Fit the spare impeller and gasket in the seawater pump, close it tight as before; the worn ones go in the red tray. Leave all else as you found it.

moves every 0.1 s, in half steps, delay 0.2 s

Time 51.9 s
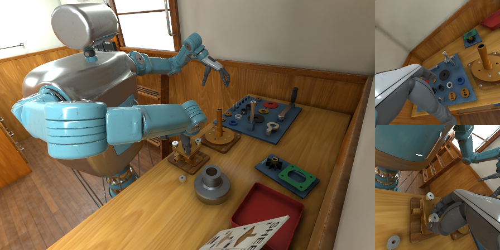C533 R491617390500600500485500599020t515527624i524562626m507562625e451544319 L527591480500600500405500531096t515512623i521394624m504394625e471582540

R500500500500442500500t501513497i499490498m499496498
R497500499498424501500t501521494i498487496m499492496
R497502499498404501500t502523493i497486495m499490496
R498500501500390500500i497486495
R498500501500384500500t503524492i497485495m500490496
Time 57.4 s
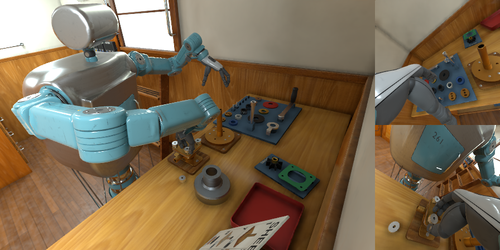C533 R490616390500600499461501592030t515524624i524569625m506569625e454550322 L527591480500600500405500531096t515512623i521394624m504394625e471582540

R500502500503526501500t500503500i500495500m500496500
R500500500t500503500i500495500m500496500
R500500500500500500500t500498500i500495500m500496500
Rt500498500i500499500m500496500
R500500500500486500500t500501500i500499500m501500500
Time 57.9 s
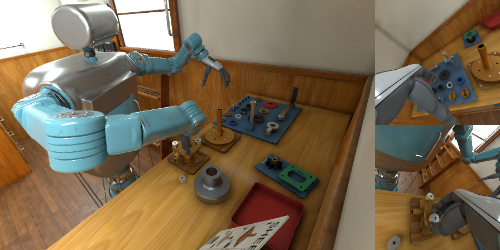C533 R490617390500600500486500599020t515527624i524562626m506563625e450548317 L527591480500600500405500531096t515512623i521394624m504394625e472582540

R499502498500464500500t501514497i499494498m500496498
R499502498498436501500t502523493i498489496m500491496
R498502501497408499500t502522493i498488496m499490496
R498500501500392500500t502521493i498487495m499489495
R500500500500388500500t502524492i498486495m499488495
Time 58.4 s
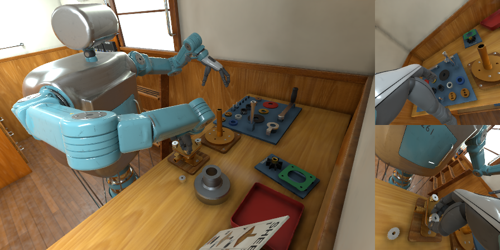C533 R490617390500600500454501589017t515530624i524561625m506562625e454551321 L527591480500600500405500531096t515512623i521394624m504394625e472582540

R500500500500388500500t503527490i497485495m500488495
R498500501500386500500t503530488i496484494m500487494
R498500501497386499500i496485494
R500500500497386499500
R498500501500386500500e509494545
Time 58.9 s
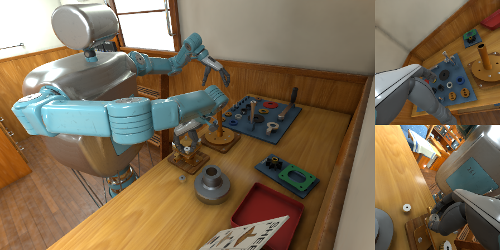C533 R490617389500600501400500505016t516530624i524560625m505560624e465555343 L527591480500600500405500531096t515512623i521394624m504394625e472582540

R498500501500386500500e507516527
R498500501499386498500
R499500503499386498500
R501500502499386498500
R500500500500386500500t501530487
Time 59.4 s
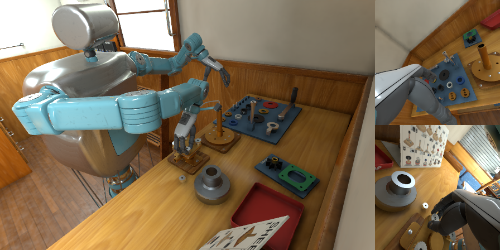C533 R490617389500600501454500411016t517530624i523560625m505560624e468554353 L527591480500600500405500531096t515512623i521394624m504394625e472582540

R498500501500384500500
R498500501500384500500
R498500501502386499500
R500500500502386499500t500529488
R499500498502386499500
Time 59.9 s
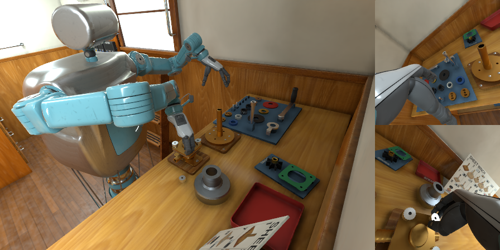C533 R491617390500600500554500416015t517530624i523561625m505561624e465546344 L527591480500600500405500531096t515512623i521394624m504394625e471582540

R497500499500386500500
R497500499500386500500
R497500499503384501500e436484412
R497500499503386501500
R497502499501390502500t499530488
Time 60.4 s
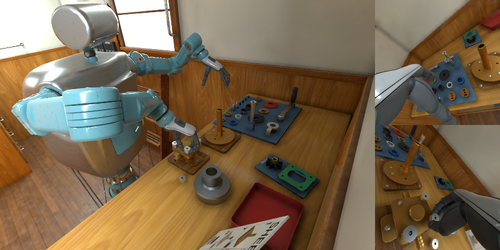C533 R490617390499600499600501504015t516530624i523560625m505561624e452540323 L527591480500600500405500531096t515512623i521394624m504394625e471582541

R497502499503404501500t499518494i499490497m500492497e464466476
R497500499504426499500t500503499i500498499m500498499
R499500498502454499500t501499500i500501500m500501500
R500498500502486499500t501498500i499502500
R498496501503520501500t500498500i499502500m500501500
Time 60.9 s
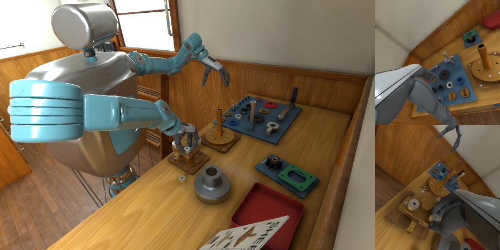C533 R490617390500600499570501572018t516529624i524562626m505562625e445532317 L527591480500600500405500531096t515512623i521394624m504394625e471582540

R498494501501558502500t500498500i499502500m500502500e504548482 Le500502500
R500490500500586500500t499495500i500507500m500507500
R502490499499602498500t499496501m501507500
R502496499499610498500t499498500m501505500e556508563
R502500499500614500500m501501500
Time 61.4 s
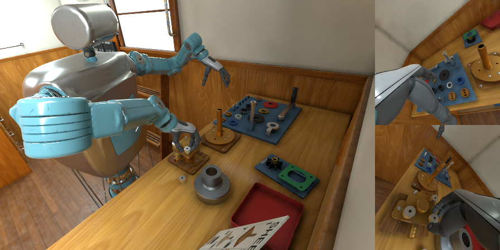C533 R490615390499600500597501524030t516524624i524569626m505569625e449540318 L527591480500600500405500531096t515512623i521394624m504394625e472582540

R502500499500616500500
R499500498498616501500e553510594
R497502499498616501500e544510591
R498500501498614501500e533506584
R498500501498614501500e522488583
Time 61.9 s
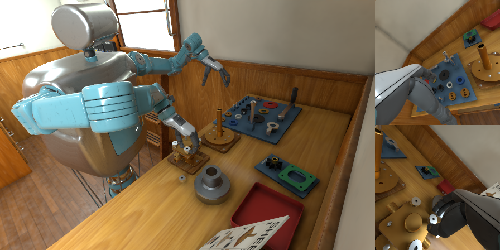C533 R491615389499600501576501435031t515524624i524570626m506570625e461542335 L527591480500600500405500531096t515512623i521394624m504394625e472582540

R498500501498614501500
R500500500500616500500e516546533
R500500500500614500500e513574513
R499502498498614501500
R497502499498614501500
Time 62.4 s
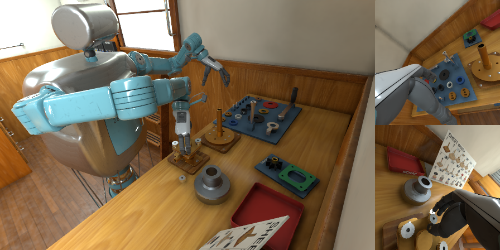C533 R490615390500600501470501405031t515524624i524570626m506570625e468550352 L527591480500600500405500531096t515512623i521394624m504394625e471582540

R498500501500614500500e500498494
R499500498499614498500e495478480
R502498499499614498500
R500500500500614500500
R500502500500614500500
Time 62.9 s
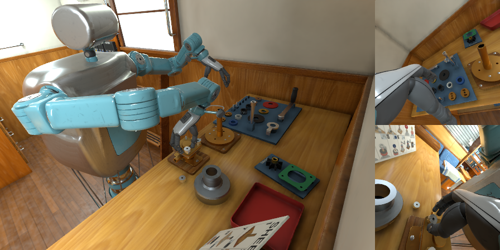C533 R490615390501600500402501480031t515524624i524570626m506570625e467552349 L527591480500600500405500531096t515512623i521394624m504394625e472582540

R500500500500614500500
R500500500502614499500
R498502501502614499500
R500504500500612500500t500501500i500496499m500498500
R500506500500596500500t500504500i500494499m500496500
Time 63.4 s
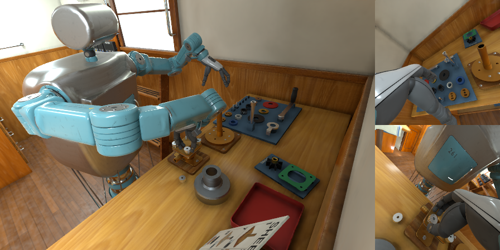C533 R490616390501600499434501576031t515524624i524570626m506570625e458553327 L527591480500600500405500531096t515512623i521394624m504394625e471582540

R498508501502576499500i500494500m500496500
R498506501502544499500t500504500m500496500
Rt500503500i500496500m500496500
Rt500498500i500495500m500496500
Ri500495500m500496500
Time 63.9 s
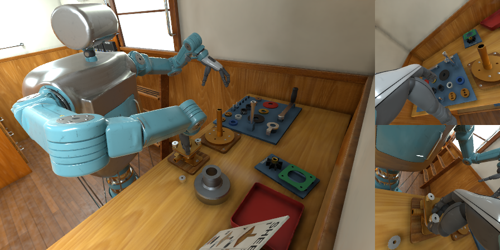C533 R490617390500600499486501599022t515528624i524564626m506565625e450550317 L527591480500600500405500531096t515512623i521394624m504394625e471582540

R500500500500498500500t500505499i500498499m500498499
R500500500500480500500t501518495i499493497m500493497
R499500498500454500500t503529490i498488495m499488494
R500500500500424500500t503530488i497485494m499486493
R500500500500400500500i497484494m499485493
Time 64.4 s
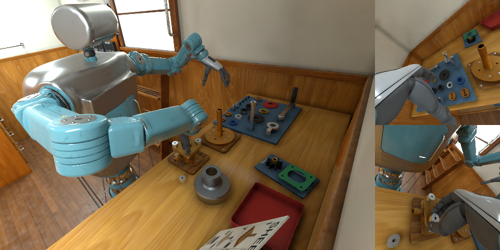C533 R490617390500600500475501597017t516529624i524561625m506562625e451551318 L527591480500600500405500531096t515512623i521394624m504394625e472582540

R500500500500390500500
R499500503500386500500t501528489
R499500503500386500500
R499500503497386499500
R498500501497386499500
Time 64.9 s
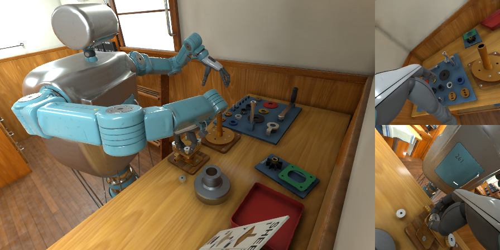C533 R490617389500600501407500538015t517530624i525559625m505561624e462556335 L527591480500600500405500531096t515512623i521394624m504394625e472582540

R498498501498386501500
R498500501500386500500
R498500501500386500500t500529488i497486494m501487494e504494524
R498500501499384498500e503504508
R498500501499384498500
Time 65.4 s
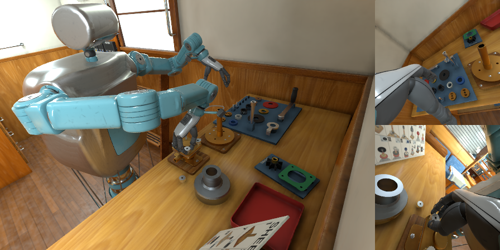C533 R490617389500600501421501439015t517530624i525559625m505560624e468554352 L527591480500600500405500531096t515512623i521394624m504394625e472582540

R498500501499386498500
R498500501500386500500
R500500500500386500500
R500500500500386500500
R498500501500386500500
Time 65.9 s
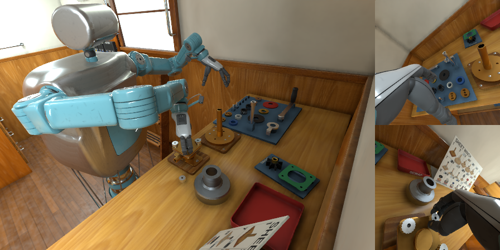C533 R491617390499600501513501401015t517530624i525559625m506561625e467550350 L527591480500600500405500531096t515512623i521394624m504394625e472582540

R497500499500386500500
R499500498502386499500
R499500498502384499500
R497500499500384500500
R497500499500386500500e437488416
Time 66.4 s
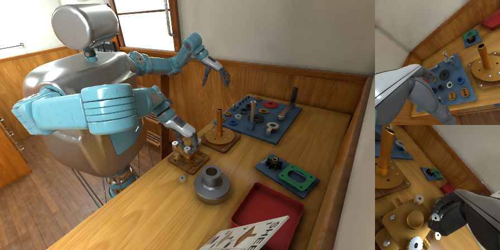C533 R491617390499600500592501461015t516530624i525559625m506561625e460543334 L527591480500600500405500531096t515512623i521394624m504394625e472582540

R497500499502390499500
R497500499503394501500t499527489i496488495m500488494e450470458
R497500499503412501500t499512497i498494499m500494498
R499500498502436499500t501499500i500499500m500499500
R502498499502468499500t501498500i501500500m499500500
